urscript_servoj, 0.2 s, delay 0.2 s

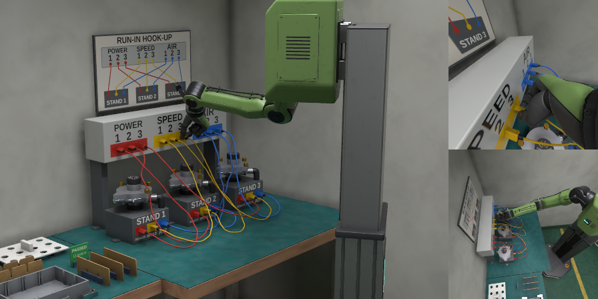R joints 15 41 81 -80 127, 521 -566 267, 60 -15 -78, -44 -88 -17, 0, tips 13 38 122, 16 59 126, 7 45 63, -11 43 55. Torso joints 867. Base. Camera -197 1707 733, 24 -95 -21, -97 -25 -1
servoj([0.2598, 0.7105, 1.4163, -1.4003, 2.2165])
rq_move(255)
set_thumb([0.013, 0.038, 0.122])
set_index([0.016, 0.059, 0.126])
set_middle([0.007, 0.045, 0.063])
set_ring([-0.011, 0.043, 0.055])
set_torso([0.867])
set_base([0.000, 0.000, 0.0000])

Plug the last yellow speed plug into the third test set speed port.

servoj([0.2342, 0.7239, 1.4370, -1.3895, 2.2257])
set_thumb([0.020, 0.072, 0.104])
set_index([0.024, 0.020, 0.103])
set_ring([-0.011, 0.042, 0.056])
set_base([0.000, 0.000, 0.0025])
